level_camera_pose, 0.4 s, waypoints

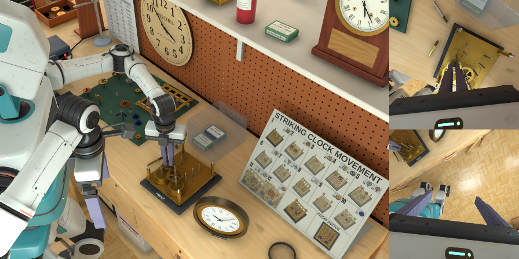R -222 787 582, 0 100 0, 10 0 -100, 128. L -106 1113 976, 0 100 0, 98 0 -19, 8. Base. Camera 1199, -1 70 71, 100 1 0
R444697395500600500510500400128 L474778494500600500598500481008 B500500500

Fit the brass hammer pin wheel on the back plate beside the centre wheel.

R444697396 L473779494500600500598500482023
